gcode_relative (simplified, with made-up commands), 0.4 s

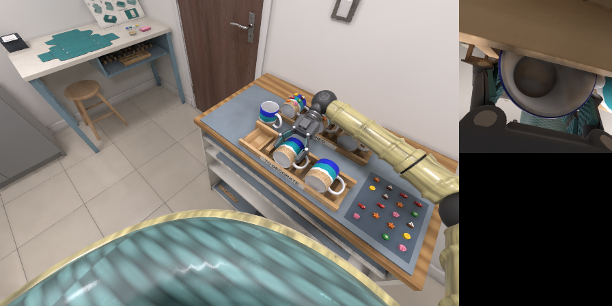R 592 74 883, -86 17 -49, -22 -97 5, 82. Base. Camera 114 38 1439, 52 31 -80, 52 -86 0

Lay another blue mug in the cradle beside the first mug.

G91 G1 X0.0 Y-0.1 Z-8.8 A0.0 B0.0 C0.0 S71.8
